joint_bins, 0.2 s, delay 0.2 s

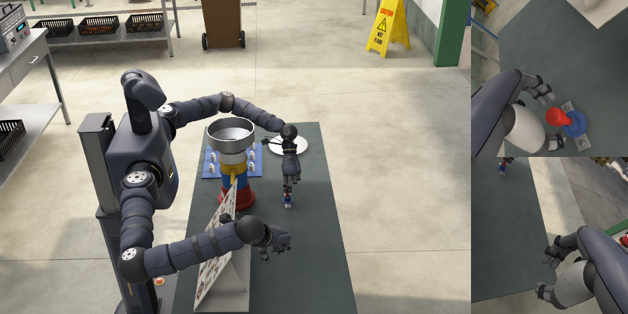R joints 90 83 -76 94 118 -76 -43, 476 -410 303, 1 4 -100, 58 82 4, 27, tips 15 26 124, 24 67 125, 6 68 125, -10 40 66, -21 39 59. L joints 76 48 -94 78 121 -59 -74, 549 217 75, 0 0 -100, -1 100 0, 46, tips 15 -17 124, 24 -79 126, 7 -78 125, -10 -40 66, -21 -39 59. Torso joints 640. Base. Camera 486 -1438 1336, -7 83 -55, 100 4 -7

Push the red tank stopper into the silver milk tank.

128 128 128 128 128 128 128 70 128 128 128 128 128 128 128 128 128 128 128 128 128 128 128 128 128 128 128 128 128 128 54 128 124 128 128 128 128 128 128 128 128 128 128 128 128 128 128 128 128 128
